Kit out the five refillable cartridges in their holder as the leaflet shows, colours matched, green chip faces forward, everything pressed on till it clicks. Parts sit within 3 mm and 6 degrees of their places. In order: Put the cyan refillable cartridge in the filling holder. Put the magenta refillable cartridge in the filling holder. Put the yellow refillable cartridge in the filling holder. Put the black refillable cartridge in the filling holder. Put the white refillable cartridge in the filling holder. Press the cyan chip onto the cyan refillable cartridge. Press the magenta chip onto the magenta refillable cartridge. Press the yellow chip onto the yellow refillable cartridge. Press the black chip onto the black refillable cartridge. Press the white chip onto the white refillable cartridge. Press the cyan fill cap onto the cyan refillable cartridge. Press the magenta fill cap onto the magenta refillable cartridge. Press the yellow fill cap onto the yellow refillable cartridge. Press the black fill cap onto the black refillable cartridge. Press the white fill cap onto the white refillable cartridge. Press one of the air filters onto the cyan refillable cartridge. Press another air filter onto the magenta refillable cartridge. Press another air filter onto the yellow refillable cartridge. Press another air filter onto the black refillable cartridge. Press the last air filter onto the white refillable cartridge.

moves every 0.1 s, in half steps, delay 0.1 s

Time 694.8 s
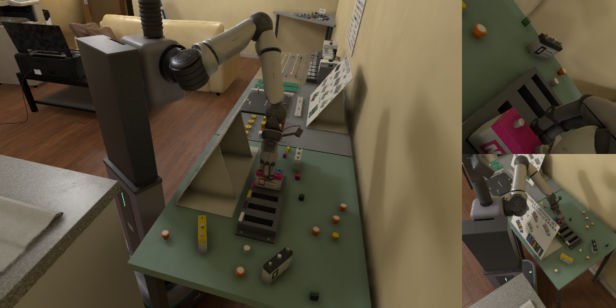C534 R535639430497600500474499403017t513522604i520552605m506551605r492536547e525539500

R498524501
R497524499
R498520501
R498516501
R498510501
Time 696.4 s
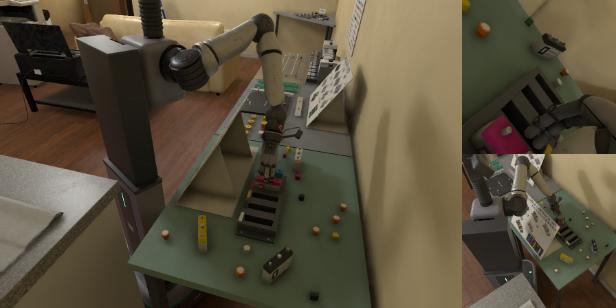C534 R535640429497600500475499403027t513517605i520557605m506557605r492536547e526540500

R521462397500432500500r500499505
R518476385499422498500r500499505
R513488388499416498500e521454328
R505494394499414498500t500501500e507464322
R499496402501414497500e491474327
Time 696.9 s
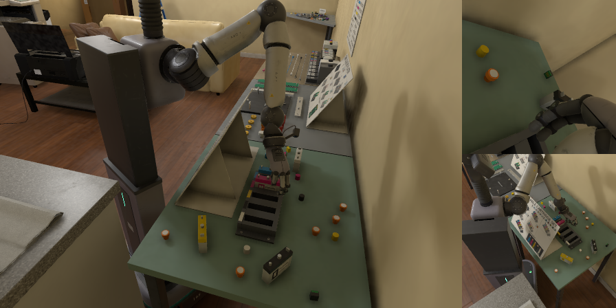C534 R539632408497600499524500403042t513512605i520566605m506566605r492533555e530528476

R493498408501414497500
R483498416502414499500
R475498422502414499500
R468498431502414499500e481528396
R462498439502414499500e500550422
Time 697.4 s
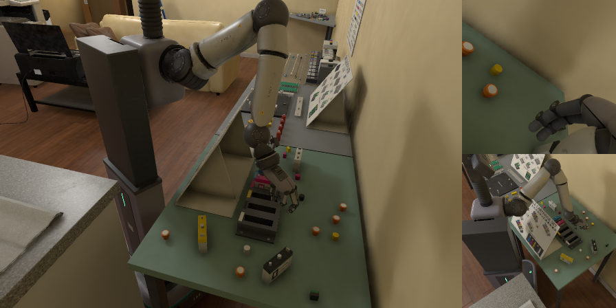C534 R538632391499600498571500429041t513513605i520566605m506566605r492533555e526524444

R453498448503414501500e506562433
R446498457503414501500e502564433
R439496465503414501500e495562434
R432496472503420501500e491560439
R416494476503440501500
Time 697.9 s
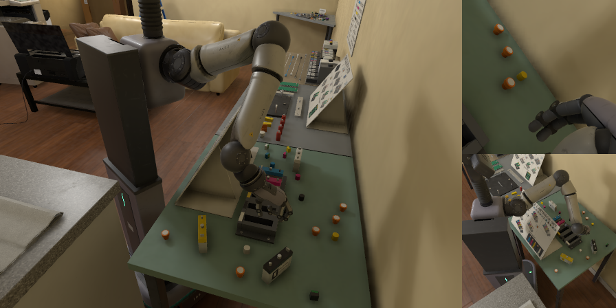C534 R528631379500600499599500487041t513513605i520566605m506566605r492533555e526535429

R397494484503462501500
R374492495
R357494506500492500500
R348498518
R351508528
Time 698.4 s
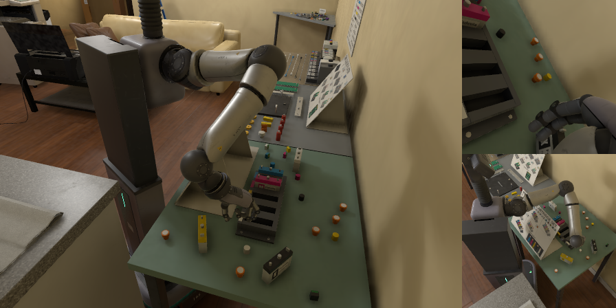C534 R505630377500600500600500510041t513513605i520566605m506566605r492533555e523546419

R379524528
R415538524
R451532515
hold
hold
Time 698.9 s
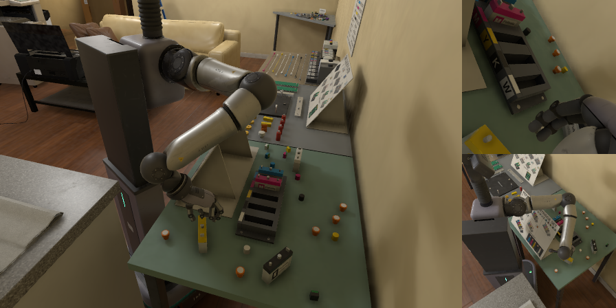C534 R485636380500600500600500510041t513513605i520566605m506566605r492533555e518560410

R497502504
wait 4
R502498503
hold
hold
hold
R501514502t500504500i500496500m500495500
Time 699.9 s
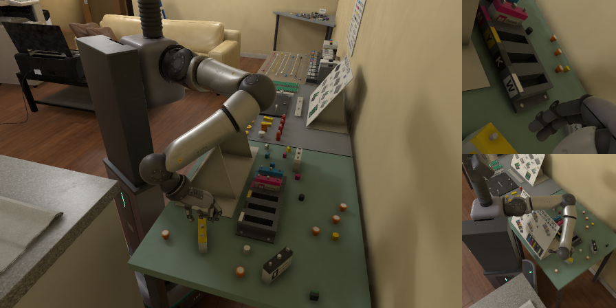C534 R485636381500600500600500510041t513513605i520566605m506566605r492533555e518560410

R503528501t500505500i500495500
R503542501499502498500t500505500m500495500
R501546502t500505500i500496500m500495500
R502544503t500504500i500496500m500495500
R500538504t500504500i500496500m500495500
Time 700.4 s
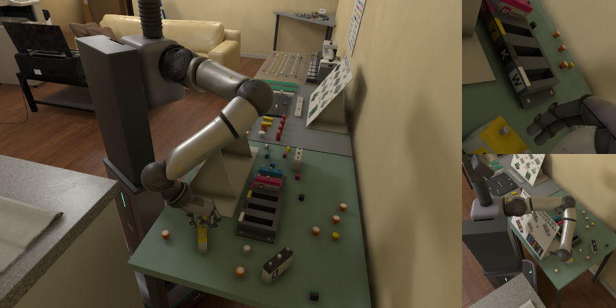C534 R485642380501600500600499509030t513518605i520560605m506560605r492533555e516563409

R502524503t500504500i500496500m500494500
Rt500505500i500496500m500494500
Rt500505500i500496500m500494500
Rt500500499i500496500m500499499
Rt500502499i500499500m500498499
Rt500510498i499498499m499495498
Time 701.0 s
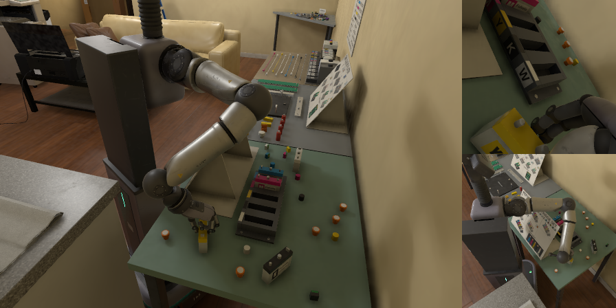C534 R485647381501600500600499509020t513521605i520554605m506553606r492533555e515566408

Rt501517495i499495498m499492497r500500498
Rt502522493i499492497m499490496
Rt502520494r500500497
Rm500489496
Rt501519494r500500498
Ri498492498r500500498
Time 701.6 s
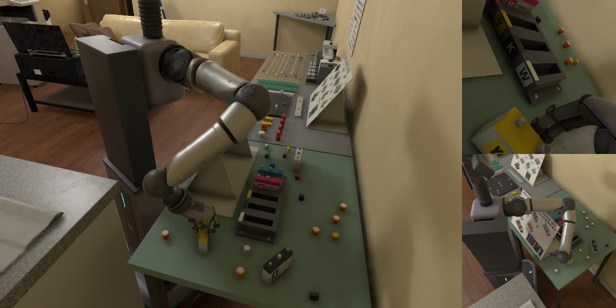C534 R485647381501600500600499509017t513524604i520553605m505553606r492533552e515566408

R501494502
R506474499500504500500r500500498
R518454492500510500500
R555444476500526500500r500501498
R593448462500544500500
R626462455500562500500e536400553
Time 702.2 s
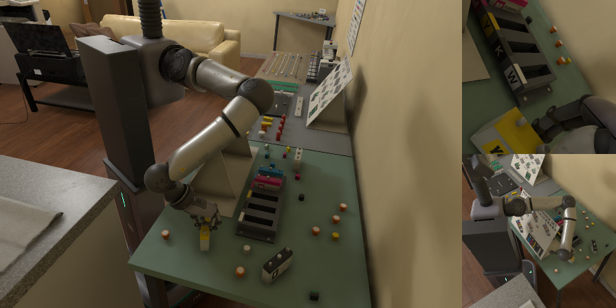C534 R487643380501600500600499506017t513524604i519554605m506553606r492534549e518561410

R641472458500574500500r500501499e531394560
R643478469498580501500e522394565
R633480484498584501500
R618480503497586499500r499501499
R604482522499588498500
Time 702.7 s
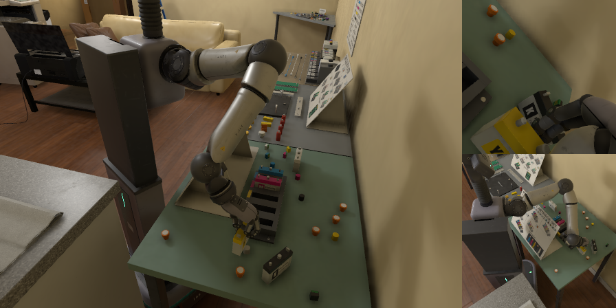C534 R512637371500600500592500462017t513524604i519554605m506553606r492535548e524541421

R587482546499588498500
R571482566500588500500
R552484590500588500500
R537486608501588502500
R519488629501586502500
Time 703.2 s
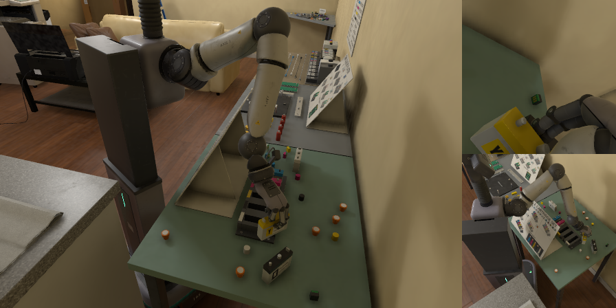C534 R533633379501600499548499412017t513524604i519554605m506553606r491536547e527528440

R503490645500584500500
R486498656500580500500
R476508655500574500500
R475526624500558500500
R479538587500538500500
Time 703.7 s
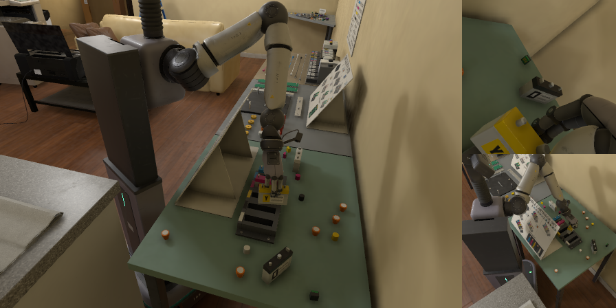C534 R534632407500600499493499400017t513524604i519554605m506553606r491536547e531530477

R487534546500522500500
R494520522
hold
hold
hold
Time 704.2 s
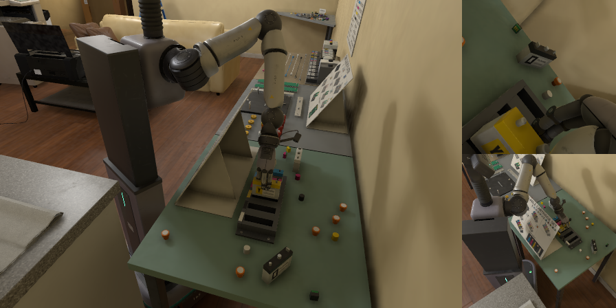C534 R531637418499600499475498403017t513524604i519554605m506553606r491536547e530536489

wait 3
R497498499
Rt500518494m499489495
hold
R497498499
hold
hold
R497502499498500501500
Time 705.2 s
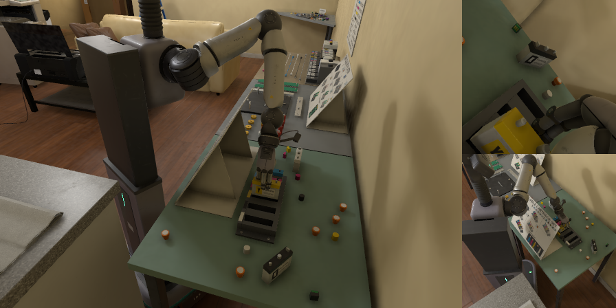C534 R531637418500600499475499403017t513524604i519553605m505553606r491536547e530536489

R497506499497500504500
R498510501
R498514501
R498518501
R498522501
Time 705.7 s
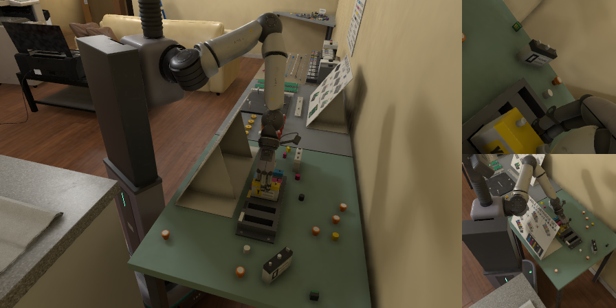C534 R531639418498600498475497403017t513524604i519553605m505553606r491536547e531538489

R498524501
R494526501500500500500
R498522501
R498516501
R498510501
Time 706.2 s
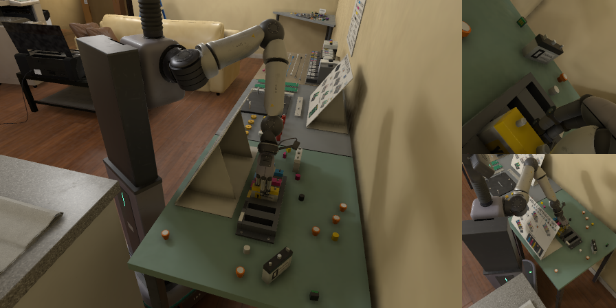C534 R531644417498600498476497403017t513523604i519553605m505552606r491536547e533543489

hold
hold
hold
R498496501t500514496i500494498m499492497
R498492501t500505499i500498499m500497499
R498488501t500499500i500501500m500501500
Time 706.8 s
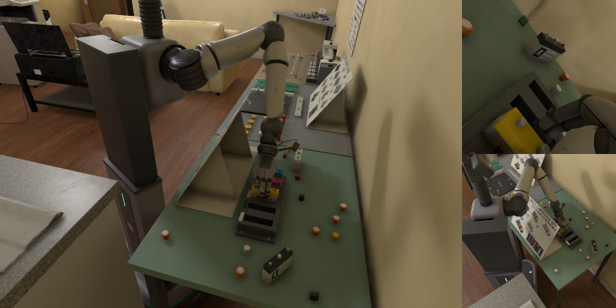C534 R531645417498600498476497403017t513523604i520553605m505553606r491536547e533544489

R498482501t500498500i499502500m500502500
R500462496500498500500t500497500i500503500m500503500
R499440482500492500500t500496500i500504500m500504500
R501434440502474499500t500491499i500510500m500512499r500499504
R502442396502454499500t500493500i500509500
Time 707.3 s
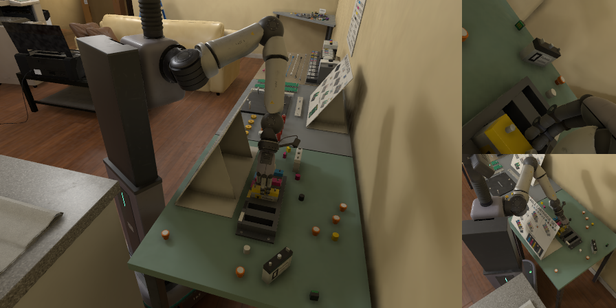C534 R531640417498600498477497403024t513520605i519557605m505556606r491536547e532539488

R503462357502438499500r500499504
R501476337502428499500m500502500r501499504e492456296
R499486329502424499500r501499504
R499490329502422499500
R498496327500420500500r500500502e434502303
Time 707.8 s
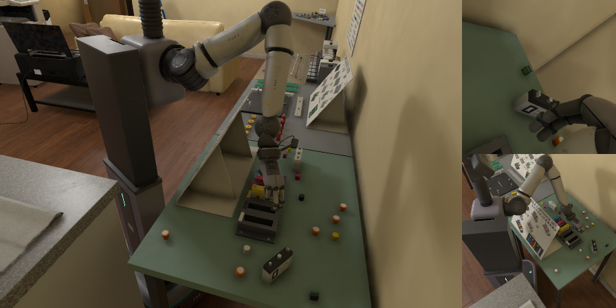C534 R533631390500600499516499401041t512512605i519566605m505566605r492534553e530527456

R497506333500422500500e449540338
R494526366500436500500e481574387
R494542407501454502500e506590428
R497536449501474502500e513570461
hold
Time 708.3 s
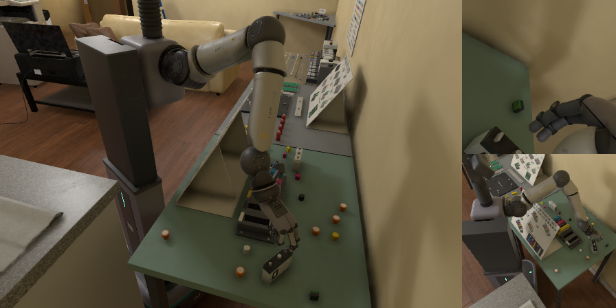C534 R533634359500600500560500420041t512512605i519566605m505566605r492534555e523534425

hold
R499500498
hold
hold
R500512500t500504500i500496500m500496500e505518497
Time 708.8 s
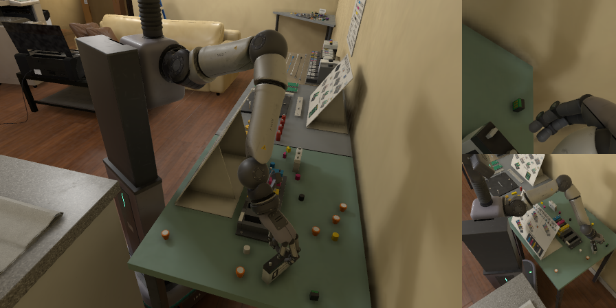C534 R533636356500600500564500423041t512512605i519566605m505566605r492534555e524539423

R500528500499500498500t500505500i500495500m500495500e509530495
R500540500t500505500m500495500e508540489
R500546500t500505500i500496500m500495500
R500542500t500505500i500496500m500495500
R499536503t500505500i500496500m500495500
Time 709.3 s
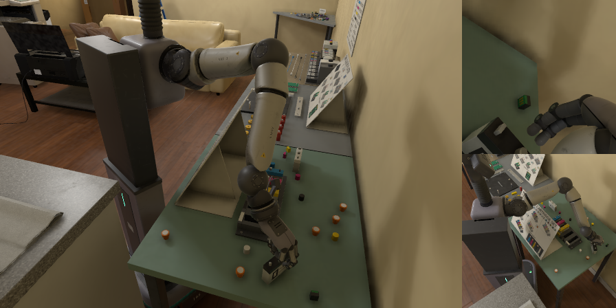C534 R533642356500600500564500423030t513518605i519561605m505560605r492534555e525544422

R499522503t500505500i500496500m500495500
R499512503t500505500i500496500m500495500
Rt500505500i500496500m500495500
Rt500500499i500496500m500501500
Rt500505499i500499500m500498499
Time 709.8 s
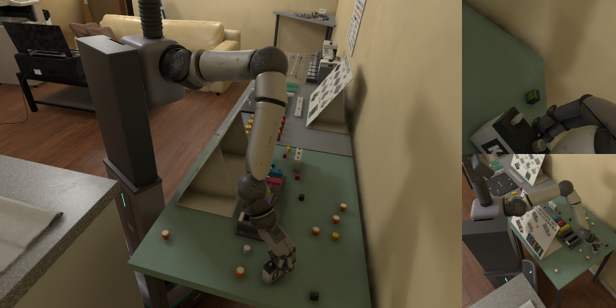C534 R533647356501600500564500423020t513523605i520555605m505554606r492534555e525547420

Rt501513496i500496498m500494497r500500498
Rt502520494i499493497m500491496
Rt502520493i499492497m500491496r500500497
hold
Rr500500498
Rt501518494r500500498
Rm499490496r500500498
hold
Rr500500498
R501498502
R502498503
Rr500501498
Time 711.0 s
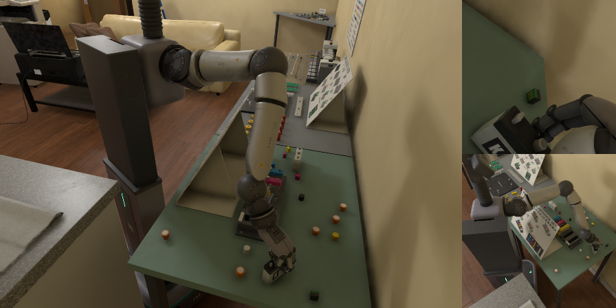C534 R533647356500600500564500423017t513525604i520554605m505554605r492534549e524547420

hold
hold
R498472508500492500500
R498450517500482500500
R496440534500460500500
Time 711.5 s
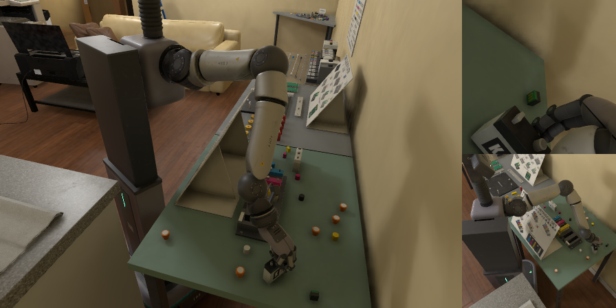C534 R533645356501600500566500425017t513525604i520554605m505554605r492535547e525547420

R494448551500438500500
R492462564500422500500
R491472571500412500500
R491480574500410500500
R490482577500408500500e499498498
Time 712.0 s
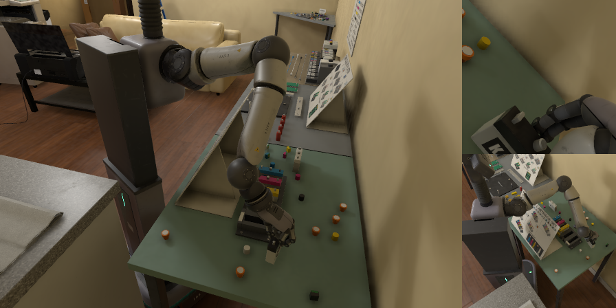C534 R532637367500600499592500462017t513525604i520554605m505554605r492535547e526542424

R490486577502408499500e499498498
R492486576502408499500e500498500
R491486574502408499500e502498503
R491486574501408502500
R491488574501408502500
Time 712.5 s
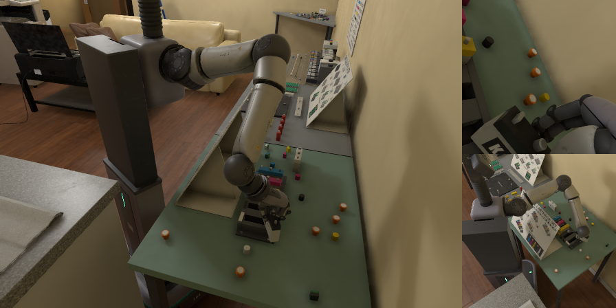C534 R530634381501600500597500524017t513525604i520554605m505554605r492535547e526541425

R491488574500408500500
R492488576502406499500
R492490576502408499500
R491496574503408501500e507486526
R491504571501412502500
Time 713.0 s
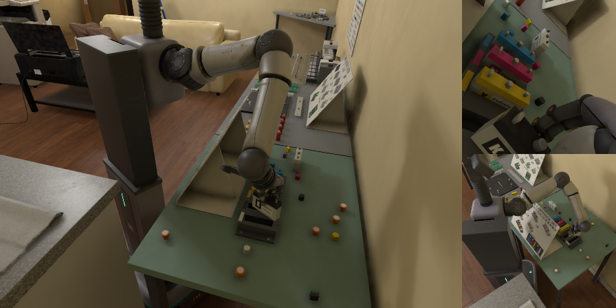C534 R529632395500600500568500573017t513525604i520554605m505554605r492535547e528540429

R494520558500428500500
R494532542500448500500
R497530524500468500500
R498518513
hold
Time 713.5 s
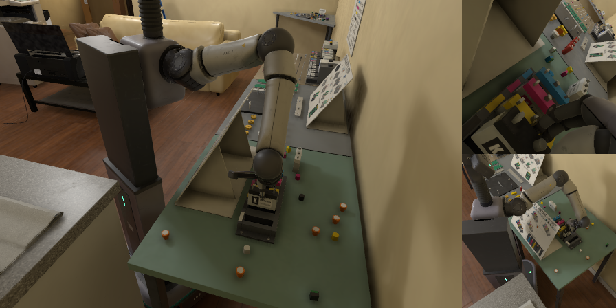C534 R528636405500600500527500596017t513525604i520554605m505554605r492535547e529539432

hold
hold
hold
R500502500
R499506498502500499500
R499512498
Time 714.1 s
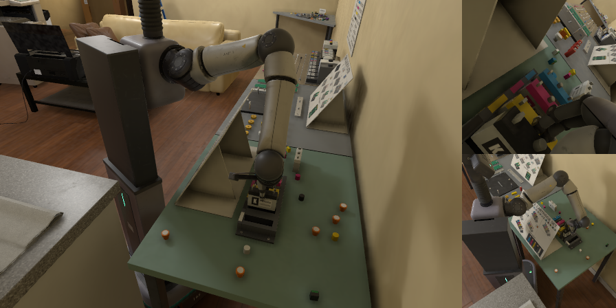C534 R528637406500600500525500597017t513525604i520554605m505554605r492535547e529540432

R500516500
R500522500
R498524501
R499524503
R499522503499500498500
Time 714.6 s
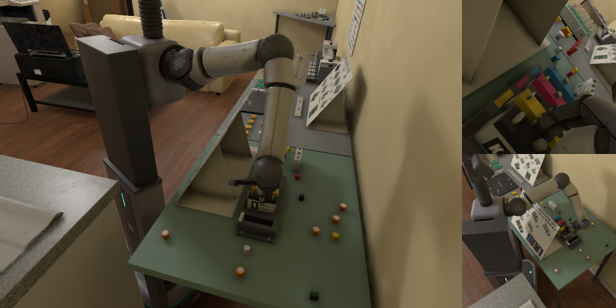C534 R528641405500600501525499597017t513525604i520554605m505554605r492535547e529542430

R499520503
R498516501
R499510503
hold
hold
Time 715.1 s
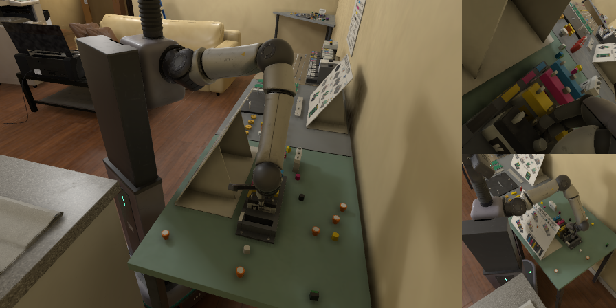C534 R528645405501600501525499597017t513525604i520554605m505554605r492535547e529544428

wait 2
R498496501t502514496i499494498m499493497r500501500
R498494501t501505499i500498499m500497499
R498490501t500499500i500501500m500501500r500499500
R499484503t500498500i500502500m500502500r500499500
R501462506500498500500t500497500i500503500m500503500
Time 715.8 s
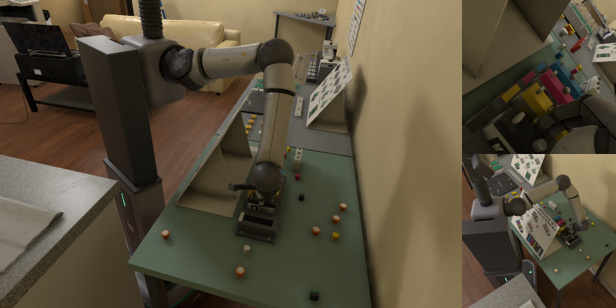C534 R528645405501600501525499597019t513523605i520555605m505554605r492536547e529544428

R507440512500494500500t500496500i500504500m500504500e503462530
R526434543500474500500t500490500i500509501m500510500r500499504e506448552
R545442578500450500500t500492500
R564460607500430500500r500499505
R572476622500420500500r500500505
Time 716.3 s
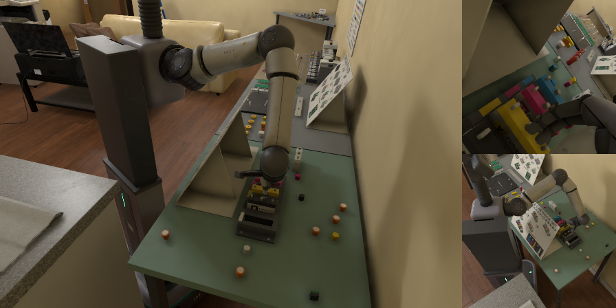C534 R531635410501600501514499599037t513515605i520564606m505564605r492534550e530537436

R577486631500414500500
R578490633500412500500e513486593
R578490633500412500500r500500501e513496593
R578490633500412500500e511504594
R577490636500412500500e511516594
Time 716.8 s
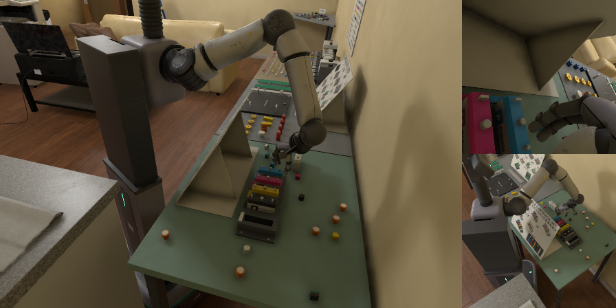C534 R545632433501600501462499593040t513513605i520566606m505566605r492534555e533532455

R577492636500412500500e509526595
R576498634500414500500e509544603
R573506629500418500500e509560603
R558526605500434500500
R539540574500452500500
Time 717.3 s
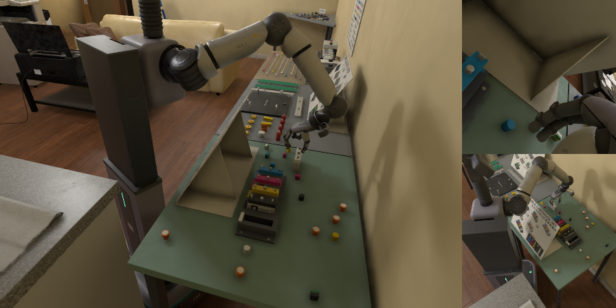C534 R563630462500600500413500549040t513513605i520566606m505566605r492534555e535538475

R521536541
R508522518
hold
hold
hold
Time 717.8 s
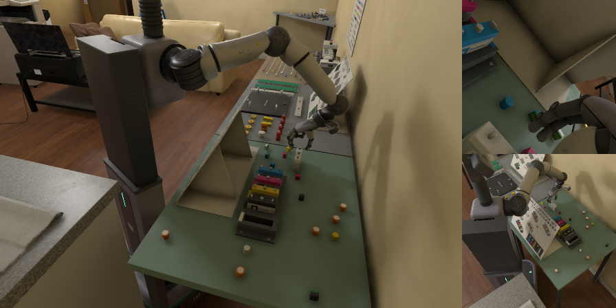C534 R568636471499600500404499530040t513513605i520566606m505566605r492534555e536546482

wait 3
R496498497
hold
R496496497
hold
hold
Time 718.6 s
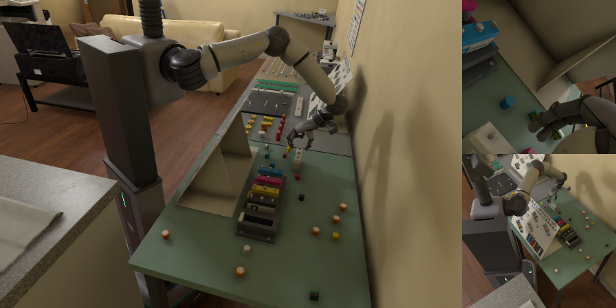C534 R568636471500600500404500530040t513513605i520566606m505566605r492534555e536546482

hold
R497514502t500504500i500495500m500496500
R497528502t500505500i500494500m500495500
R497542499499500498500t500505500i500494500m500495500
R497546499t499505500i500494500m500495500
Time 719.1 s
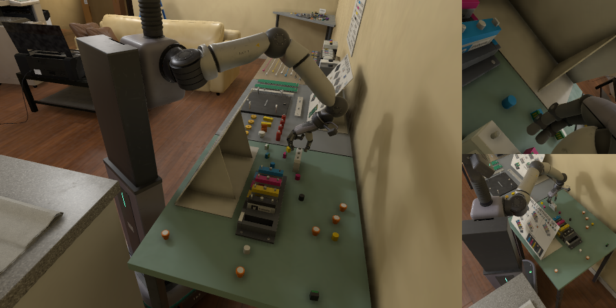C534 R568638471500600500404499530035t513515605i520562606m505563605r492534555e537547482

R497542499t499504500i500494500m500495500
R497536502t500504500i500493500m500495500
R498524501t500505500i500493500m500495500
Rt500505500i500493500m500495500
Rt500500499i500499499m500495500
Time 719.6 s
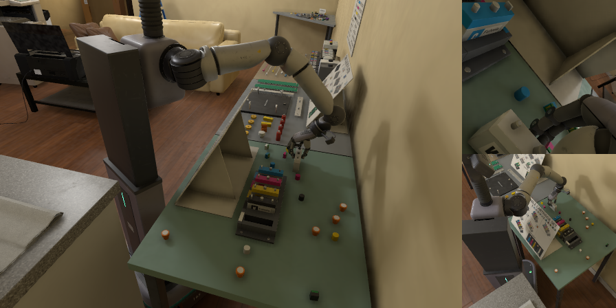C534 R568646471500600500404500530020t513521605i520553606m505555605r492534555e538554482

Rm500495500
Rt501507498i499494498m500499499
Rt501515497i499491498m500497498r500500498
Rt502522494i498488497m500494496
Rt502522494i498488496m500493497r500500497
